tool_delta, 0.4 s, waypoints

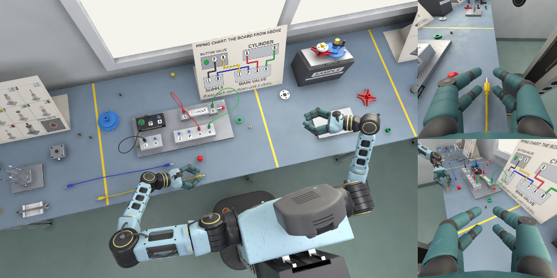R 408 1091 388, -86 46 21, 24 0 97, 18, tips 19 -17 131, 19 17 132, -19 17 131, -19 -17 131. L -50 1252 189, 87 46 20, 22 0 -98, 18, tips 19 17 131, 19 -17 131, -19 -17 131, -19 17 131. Base. Camera 1302, 0 96 28, 100 0 0

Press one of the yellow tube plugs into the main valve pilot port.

R500500500500500500501t500500500i500500500m500500500r500499500 L486499505502500499501i500500500m500500500r500500500 B500500500
